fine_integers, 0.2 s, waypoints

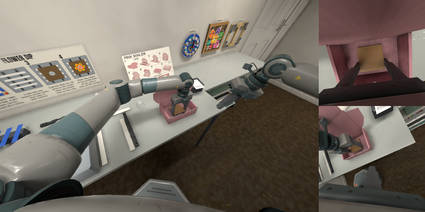R 546 -273 987, 9 34 -94, 3 -94 -34, 0. L 620 -76 824, 0 1 -100, 52 -86 0, 89. Base. Camera 134 6 1413, 66 8 -75, 11 -99 0
54612,-27324,98744,-27935,-276,-1291,0,61996,-7646,82420,-30227,-8410,-82,8906,0,0,0

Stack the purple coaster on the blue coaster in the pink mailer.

54622,-27340,98758,-27938,-273,-1295,5,61969,-7634,82422,-30229,-8415,-32,8112,8,-6,-1
